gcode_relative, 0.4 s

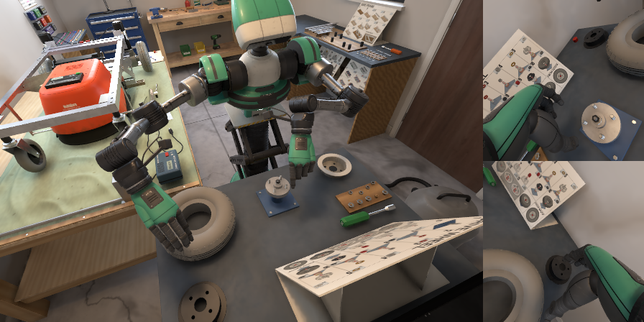R 599 -460 191, 0 0 -100, 89 46 0, 96, tips 15 -10 124, 21 99 126, 4 104 126, -12 104 122, -28 102 103. L 528 -88 150, 0 -2 -100, -90 44 -1, 43, tips 15 -7 125, 15 -87 126, 7 -43 74, -10 -40 66, -21 -39 59. Base. Camera 950 -368 690, -70 19 -69, 33 94 -7

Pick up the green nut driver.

T1 G91 G1 X0.0 Y0.0 Z0.0 A0.0 B0.0 C0.0 S96.0
T2 G91 G1 X58.1 Y57.3 Z-28.9 A-0.1 B0.3 C9.5 S33.0
T2 M100 (thumb) 0.0 -0.2 0.8
T2 M100 (index) 0.0 3.9 0.6
